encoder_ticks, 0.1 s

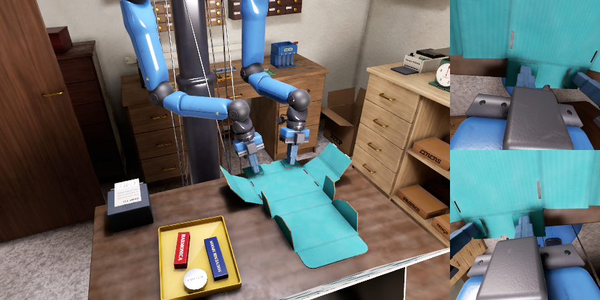R joints -42 1 94 -1 -79 47, 397 64 882, 22 18 -96, -6 -98 -19, 0. L joints 7 -12 107 12 -85 -9, 404 205 882, 20 -19 -96, -6 -98 18, 0. Torso joints 804. Base. Camera 1208 -308 1536, -80 26 -54, 34 94 -5
1571,2056,3120,2037,1154,2579,0,2122,1914,3262,2189,1085,1950,0,804,0,0,2048

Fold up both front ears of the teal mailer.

1574,2059,3108,2042,1161,2576,0,2125,1917,3252,2194,1087,1946,0,803,0,0,2048
